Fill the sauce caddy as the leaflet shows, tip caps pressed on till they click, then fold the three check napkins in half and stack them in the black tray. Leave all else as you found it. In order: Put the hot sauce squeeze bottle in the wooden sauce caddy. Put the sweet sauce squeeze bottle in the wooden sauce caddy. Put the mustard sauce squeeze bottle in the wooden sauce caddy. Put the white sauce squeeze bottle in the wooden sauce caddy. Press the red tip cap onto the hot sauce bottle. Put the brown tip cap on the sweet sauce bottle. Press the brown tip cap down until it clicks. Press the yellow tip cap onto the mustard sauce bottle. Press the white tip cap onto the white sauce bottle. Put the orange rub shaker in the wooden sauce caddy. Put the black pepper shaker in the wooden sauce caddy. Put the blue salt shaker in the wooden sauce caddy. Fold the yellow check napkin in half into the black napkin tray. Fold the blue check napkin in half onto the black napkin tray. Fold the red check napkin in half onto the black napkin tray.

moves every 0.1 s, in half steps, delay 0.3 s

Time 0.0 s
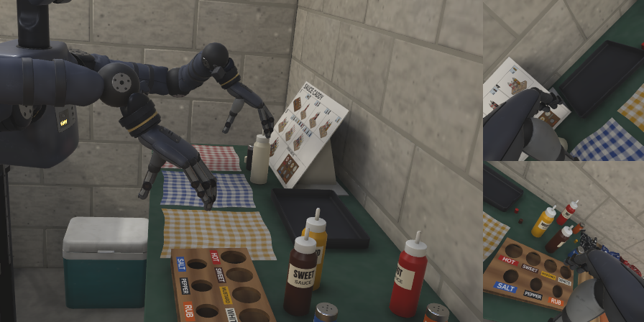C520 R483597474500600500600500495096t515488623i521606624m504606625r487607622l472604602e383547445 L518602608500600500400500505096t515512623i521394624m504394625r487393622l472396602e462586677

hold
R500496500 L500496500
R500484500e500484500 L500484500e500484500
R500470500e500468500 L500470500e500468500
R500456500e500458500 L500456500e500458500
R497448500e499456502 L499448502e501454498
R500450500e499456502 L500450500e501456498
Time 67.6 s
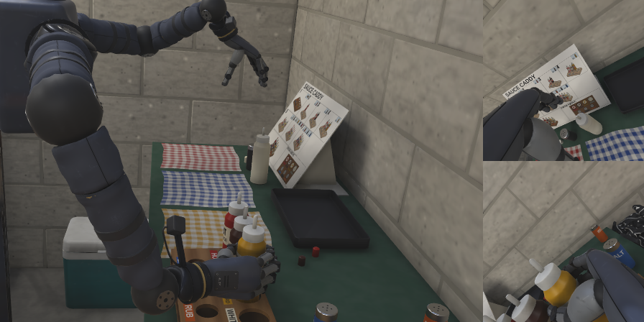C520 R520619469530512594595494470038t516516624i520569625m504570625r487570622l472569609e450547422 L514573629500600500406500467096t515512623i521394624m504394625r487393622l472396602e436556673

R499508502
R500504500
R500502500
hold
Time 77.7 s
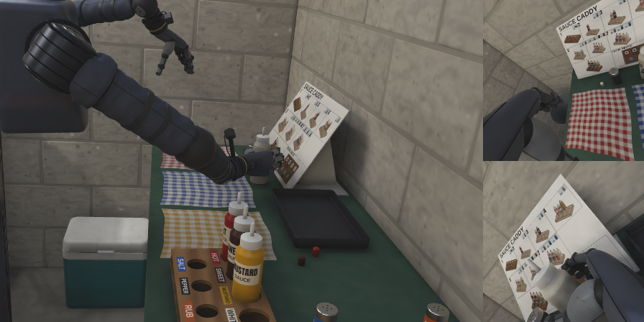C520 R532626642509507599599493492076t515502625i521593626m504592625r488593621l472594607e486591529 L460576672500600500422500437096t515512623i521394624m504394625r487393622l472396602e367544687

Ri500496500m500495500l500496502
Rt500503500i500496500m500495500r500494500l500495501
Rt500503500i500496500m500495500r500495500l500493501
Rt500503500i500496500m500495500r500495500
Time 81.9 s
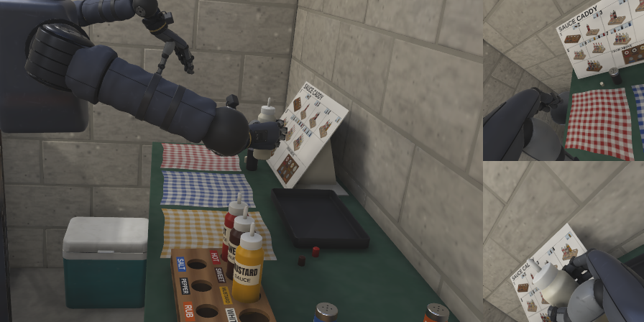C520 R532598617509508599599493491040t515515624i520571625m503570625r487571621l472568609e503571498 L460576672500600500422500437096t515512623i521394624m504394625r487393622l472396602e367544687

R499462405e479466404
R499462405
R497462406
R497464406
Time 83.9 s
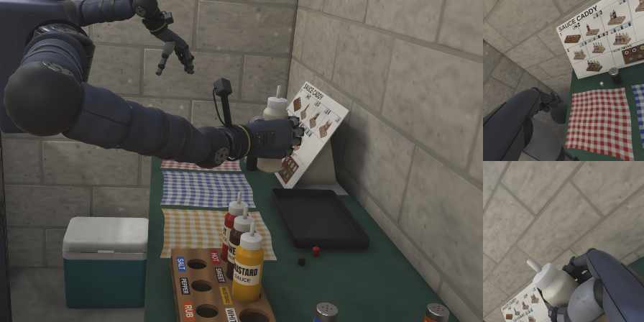C520 R528570513515507599599493486040t514515624i520571625m503571625r487571621l472569609e442543420 L460576672500600500422500437096t515512623i521394624m504394625r487393622l472396602e367544687

R490498400500506500500
R490498400
R490498400500504500500t500530493i501485496m501491498r500497500l500498500
R490500403500506500500
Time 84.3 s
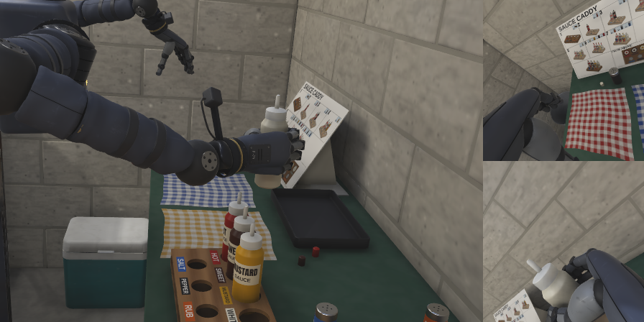C520 R526570491519507598598493482040t514515624i520571625m503571625r487571621l472569609e429537419 L460576672500600500422500437096t515512623i521394624m504394625r487393622l472396602e367545687

R490502406500506500500
R491514414500506500500
R493528428
R496548451502502501500e514522496
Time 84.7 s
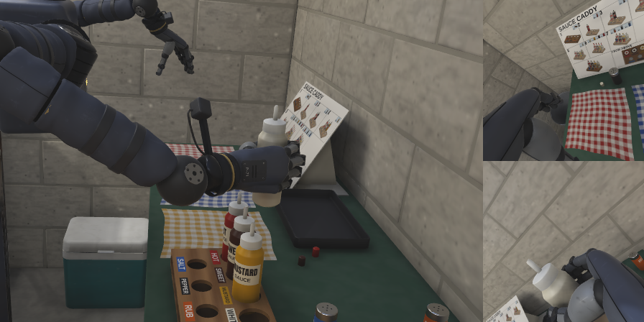C520 R524570470522507597597493478040t514515624i521571625m504571625r487572622l472569609e423530419 L460576672500600500422500437096t515512623i521394624m504394625r487393622l472396602e367544687

R498566468e528534494
R500580484e544532496
R501590496e554532499
R500588503e553536501
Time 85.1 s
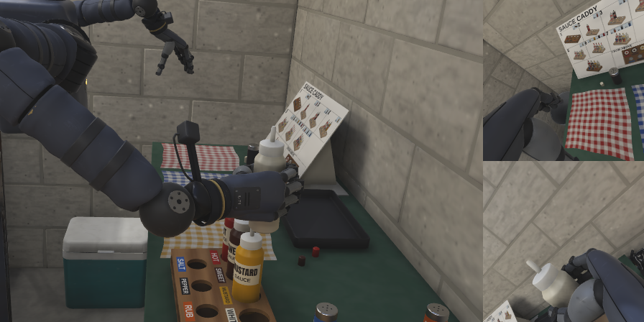C520 R522576454525507596597493475040t514515624i522571625m504571626r487572622l472569610e424530419 L460576672500600500422500437096t515512623i521394624m504394625r487393622l472396602e367544687

R500576503
R499564502
R497556500t501530493r500495499l501496499
R500546500
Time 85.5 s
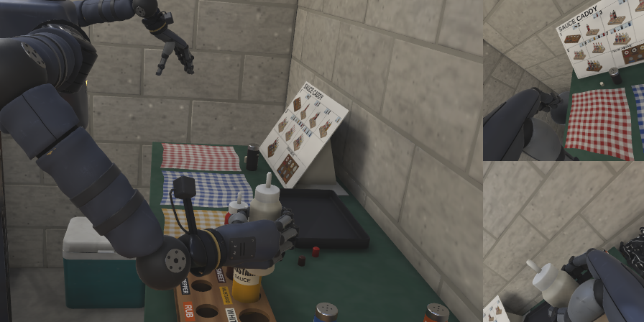C520 R522594452525507597597493475040t514515624i522571625m504571626r487572622l472569610e434538419 L460576672500600500422500437096t515512623i521394624m504394625r487393622l472396602e367544687

R500536500
R499524502
R499516502
hold
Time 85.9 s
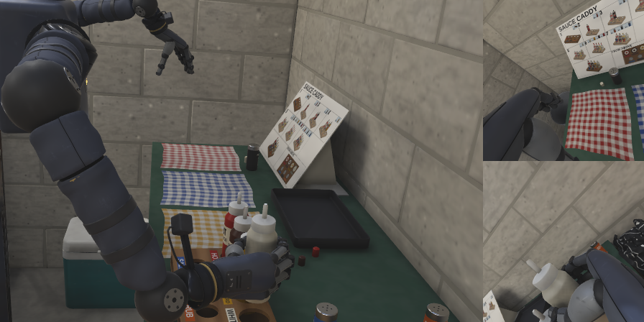C520 R522607452525507596597493475040t514515624i522570625m504570625r487571622l472568609e444543420 L460576672500600500422500437096t515512623i521394624m504394625r487393622l472396602e367544687

hold
hold
hold
hold
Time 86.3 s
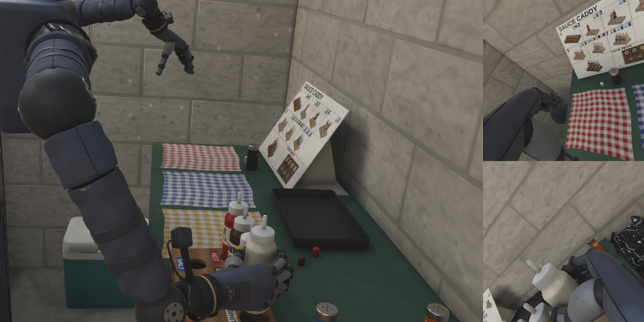C520 R522611452525507596597493475040t515515624i522570625m504570625r487571622l472568609e448546421 L460576672500600500422500437096t515512623i521394624m504394625r487393622l472396602e367544687

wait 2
R502502501497500498500
R502508501492502497500
R500512500
R497510500
R499510502
R500510500
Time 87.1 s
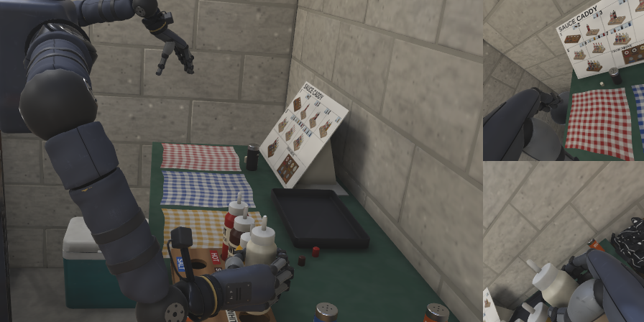C520 R523612452526509596596491475040t515515624i522570625m504570625r487571622l472568609e448546422 L460576672500600500422500437096t515512623i521394624m504394625r487393622l472396602e367544687

R500510500
R500512500
R499514502
R499516502
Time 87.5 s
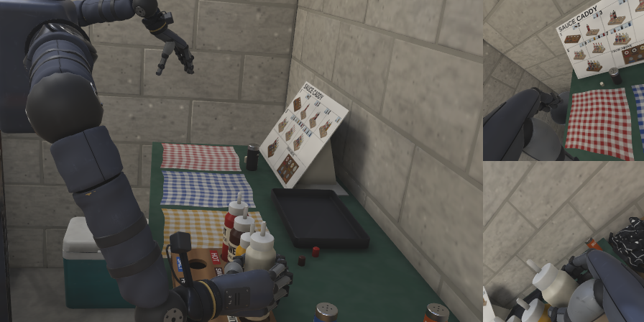C520 R523615452526510596596491474040t515515624i522570625m504570625r487571622l472568609e450547422 L460576672500600500422500437096t515512623i521394624m504394625r487393622l472396602e367544687

R498516499
R500516500
R500516500
R500514500
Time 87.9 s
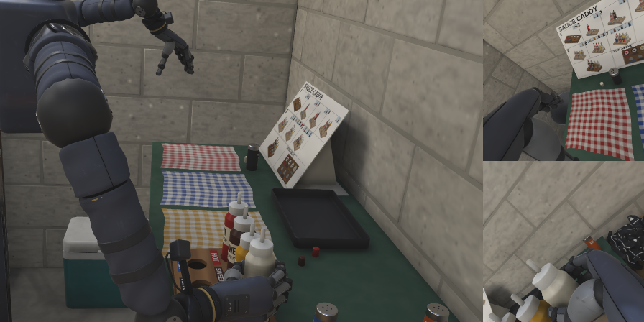C520 R523618452526510596596491474040t515515624i522570625m504570625r487571622l472568609e453549423 L460576672500600500422500437096t515512623i521394624m504394625r487393622l472396602e367544687

R499514502
R499510502
R499508502
R500506500
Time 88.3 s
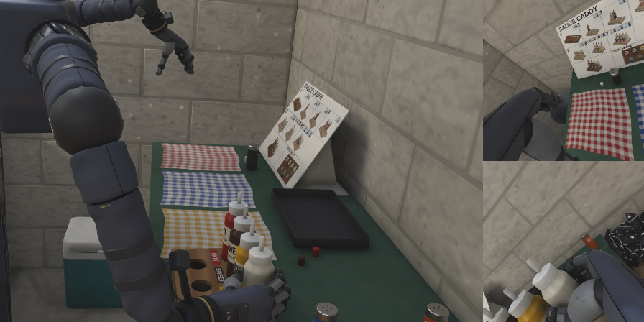C520 R523621452526510596596491474040t515515624i522570625m504570625r487571622l472568609e456552425 L460576672500600500422500437096t515512623i521394624m504394625r487393622l472396602e367544687

hold
hold
R498498499
Rt500523496i499489498m500493498l500498500
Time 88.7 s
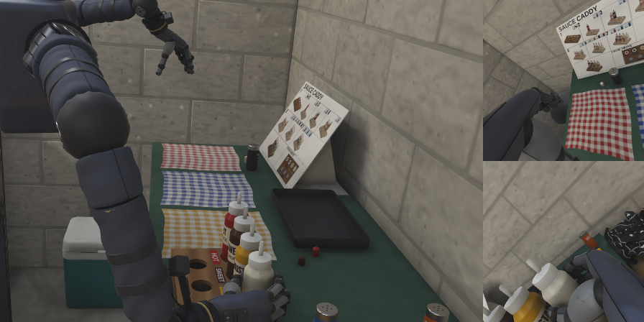C520 R523624452526510596596491474040t515515624i522571625m504570625r487571622l472568609e458553426 L460576672500600500422500437096t515512623i521394624m504394625r487393622l472396602e367544687

Rt500508499i500496499m500498499r500499500l500499500
Rt500499500i500501500m500501500r500501500l500501500
Rt500498500i500502500m500502500r500502500l500502500
Rt500498500i500503500m500503500r500504500l500504500
Rt500497500i500504500m500504500r500505500l500505500
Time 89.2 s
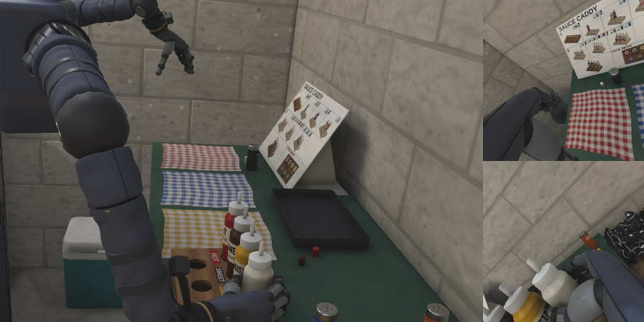C520 R523624452526510596596491474041t515514624i521571625m504570625r487571622l472568609e458553426 L460576672500600500422500437096t515512623i521394624m504394625r487393622l472396602e367544687

R500500500t500491500i500513500m500514500r500513500l500518500
Rt500490500i500516500m500517500r501515500l500518500
Rt500494500r501512500l501512499
Rt500499500
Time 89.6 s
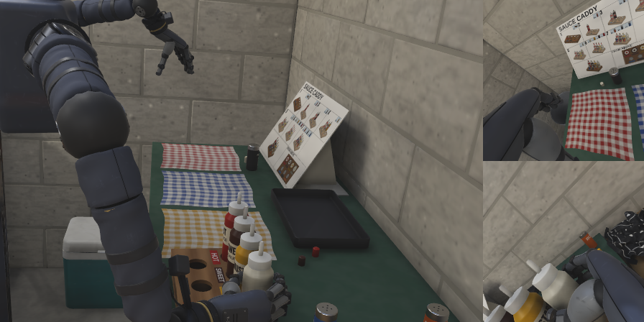C520 R523623452526510596596491474048t515511624i521574625m504574625r487575622l472572609e458553426 L460576672500600500422500437096t515512623i521394624m504394625r487393622l472396602e367544687

Rm500501500l500503499
Rl500502499
Rl500502500
hold
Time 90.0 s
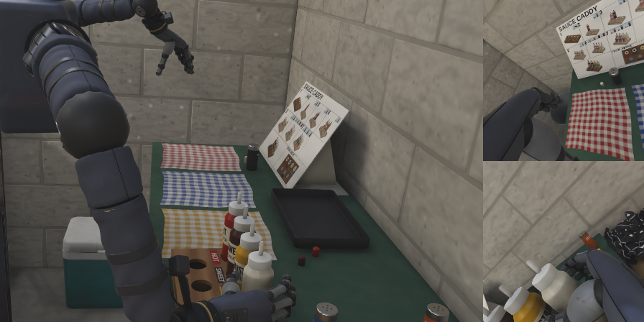C520 R523623452526510596596491474073t515503624i522590625m504591626r488590622l473590609e458553426 L460576672500600500422500437096t515512623i521394624m504394625r487393622l472396602e367544687

hold
R497496490t500498500i499502500m500502500r500503500l500502499
R492492478
R489488466
R487482459t500496500i500504500m500504500r500504500l500502499
R487468459t500488499i500510500m500512500r500512500l500507497
R487452464
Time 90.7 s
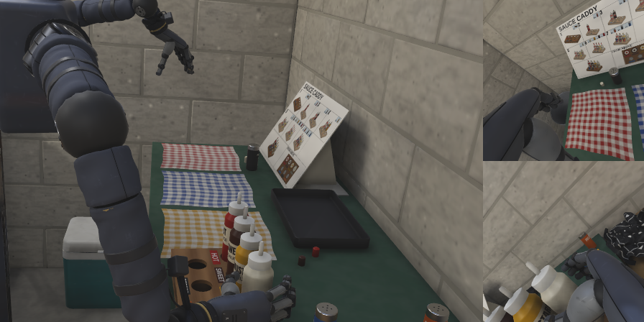C520 R522623450526510596596491474075t515502624i521592625m504592626r488593622l473594607e457553425 L460576672500600500422500437096t515512623i521394624m504394625r487393622l472396602e367544687

R493434479l500506497e454454481 Le500502500
R498420493i500503500
R498414499
R500414500
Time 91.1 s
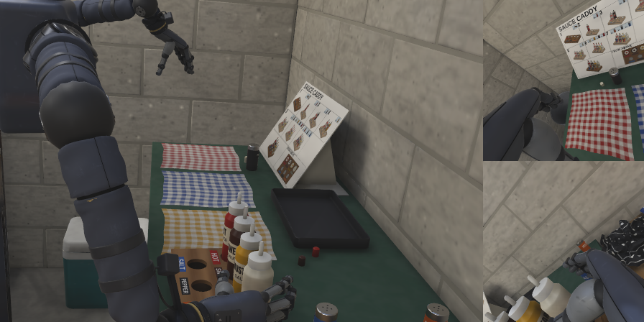C520 R519616442526510596596491474095t515491624i521601625m504602626r488603622l472600605e452549423 L460576672500600500422500437096t515512623i521394624m504394625r487393622l472396602e367544687

R500426500
R500440500
R500454500
R500466500
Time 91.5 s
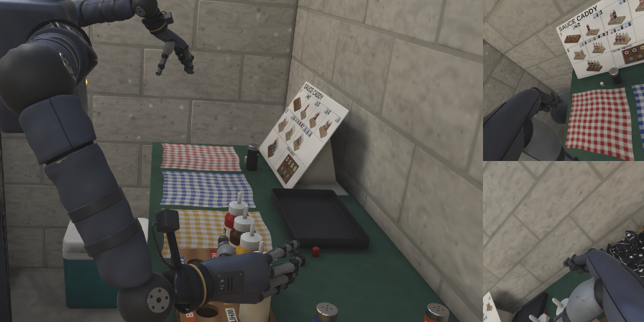C520 R519598441526510596596491474096t515489623i521603625m504604626r488605622l473603603e440537420 L460576672500600500422500437096t515512623i521394624m504394625r487393622l472396602e367545687

R500482500
hold
hold
hold
